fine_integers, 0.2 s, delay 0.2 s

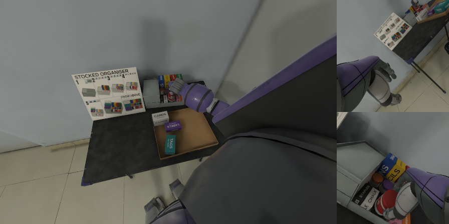R 507 -371 857, 13 -7 -99, 87 -47 15, 32, tips 15 13 124, 15 73 125, 7 46 63, -10 43 56. L 176 455 881, 27 3 -96, -81 54 -21, 40, tips 15 -19 124, 24 -74 125, 6 -75 125, -10 -40 66. Base. Head -35 55. Camera 73 -41 1416, 47 -33 -82, -57 -82 0
50655,-37087,85656,25885,15392,1056,3159,1518,1286,12430,1483,7336,12533,653,4554,6305,-1004,4282,5572,17622,45534,88108,-13850,25295,-1476,4022,1527,-1943,12396,2394,-7441,12496,616,-7489,12505,-996,-4007,6609,0,0,0,-6097,9610

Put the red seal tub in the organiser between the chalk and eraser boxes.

50577,-37016,84927,25944,15432,1019,1658,1511,2298,12413,1586,6446,12424,656,4476,6357,-1002,4285,5565,17615,45536,88107,-13850,25295,-1477,4009,1516,-1950,12396,2395,-7426,12493,618,-7519,12505,-998,-4005,6618,-17,-4,-2,-6091,9608
